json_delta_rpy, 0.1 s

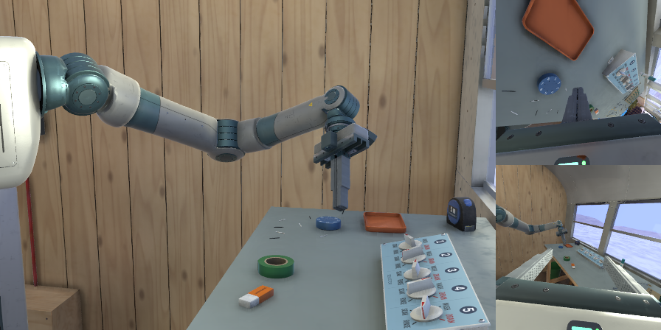R 670 -42 271, -14 99 -7, 99 15 1, 128. L 432 671 66, 50 -42 -76, 86 14 49, 1. Camera 1246 -77 351, -83 53 -18, 54 84 0

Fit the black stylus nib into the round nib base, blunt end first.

{"right": {"position": {"x": 0.0, "y": -0.1, "z": 0.0}}, "left": {"position": {"x": -4.5, "y": -2.1, "z": 0.5}, "rotation": {"roll": 6.0, "pitch": 0.2, "yaw": -3.2}, "grip": 0.02}}
